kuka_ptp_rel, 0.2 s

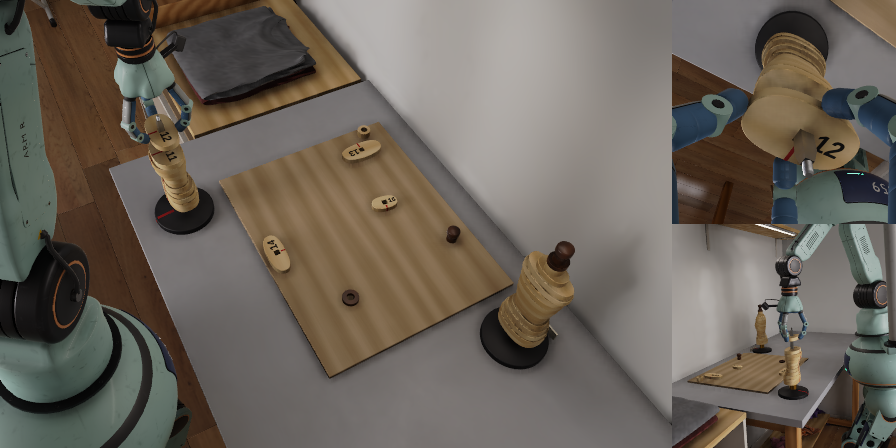R joints -40 13 119 -5 44 148, 311 261 233, 0 0 -100, -24 -97 0, 55, tips 0 -35 146, 31 19 146, -31 18 147. Torso joints 311. Base. Camera 3 -503 961, 43 43 -80, 73 -68 2

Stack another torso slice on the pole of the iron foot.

PTP_REL {A1 0.07, A2 2.13, A3 1.03, A4 -0.32, A5 -3.18, A6 0.37}
GRIP(39.5)
